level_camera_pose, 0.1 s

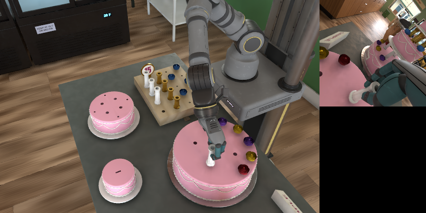R 142 641 462, 0 100 -1, 29 0 -96, 9, tips 13 27 104, 19 46 105, 5 50 105. Base. Camera 1571, -1 70 71, 100 2 0
R536660366500600499529500404009t500500500i500500500m500500500 B500500500

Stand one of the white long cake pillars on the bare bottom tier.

R536662366500600500529500404000t501516494i498493497m500491496
